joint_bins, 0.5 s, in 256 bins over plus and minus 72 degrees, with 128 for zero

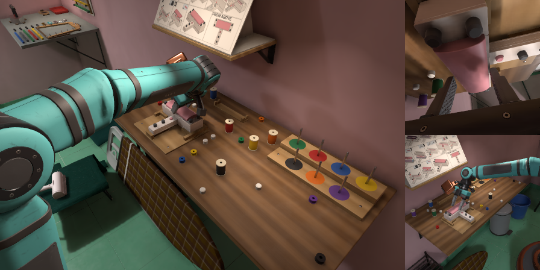R joints -17 6 101 38 65 -84, 684 325 70, 2 59 -81, -100 4 0, 55. Camera 214 -334 588, 51 59 -63, 74 -67 -3

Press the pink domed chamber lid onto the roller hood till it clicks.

126 122 125 126 134 135 126
